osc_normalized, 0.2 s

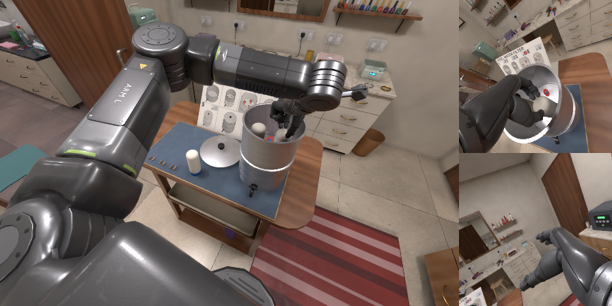R 282 -369 1372, 75 60 -30, 67 -68 32, 96, tips 15 -12 123, 21 106 124, 4 106 125, -13 107 122, -28 104 102. L 507 119 1116, 0 0 -100, -81 -58 0, 30, tips 15 -25 124, 24 -69 125, 6 -69 125, -10 -40 66, -22 -40 59. Base. Head 30 48. Camera 60 71 1472, 58 32 -75, 50 -87 2

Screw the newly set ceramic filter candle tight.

[0.002, 0.000, 0.000, 0.000, 0.000, 0.000, -1.00, 0.000, 0.000, 0.000, 0.000, 0.000, 0.000, 0.000, 0.000, 0.000, 0.000, 0.000, 0.000, 0.000, 0.000, 0.000, -0.004, -0.002, -0.007, 0.000, -0.001, 0.609, 0.39, 0.000, 0.000, 0.000, 0.000, 0.000, 0.000, 0.000, 0.000, 0.000, 0.000, 0.000, 0.000, 0.000, 0.000, 0.000, 0.000, 0.000, 0.000, 0.000, 0.000]
